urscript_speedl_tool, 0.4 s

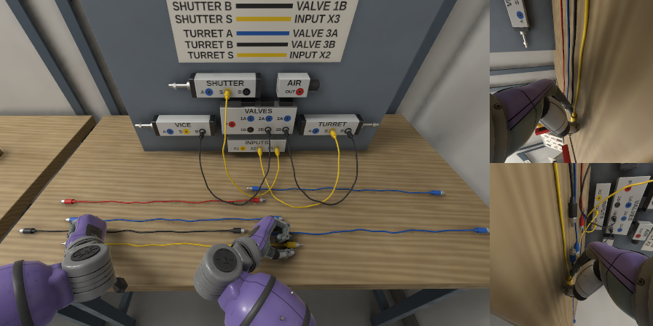R 107 516 242, 83 56 0, 1 -1 100, 9, tips 14 30 124, 15 64 126, 6 44 74, -10 40 66. L -415 516 247, -83 56 2, -2 1 -100, 9, tips 14 -29 125, 15 -64 126, 7 -43 74, -10 -41 66. Base. Head 0 45. Camera 527, 0 70 71, 100 0 0

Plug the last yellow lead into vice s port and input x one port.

speedl(in_tool([0.000, 0.000, 0.000, 0.00, 0.00, 0.00]), a=5) # right
rq_move(253) # right
set_thumb([0.000, 0.013, 0.000]) # right
set_index([0.002, -0.021, -0.001]) # right
set_middle([0.000, 0.000, 0.000]) # right
set_ring([0.000, 0.000, 0.000]) # right
speedl(in_tool([0.000, 0.000, 0.000, 0.00, 0.00, 0.00]), a=5) # left
rq_move(255) # left
set_thumb([-0.001, -0.022, -0.003]) # left
set_index([0.002, 0.025, 0.000]) # left
set_middle([0.000, 0.000, 0.000]) # left
set_ring([0.000, 0.000, 0.000]) # left
set_base([0.000, 0.000, 0.000])
set_head([0.00, 0.00])
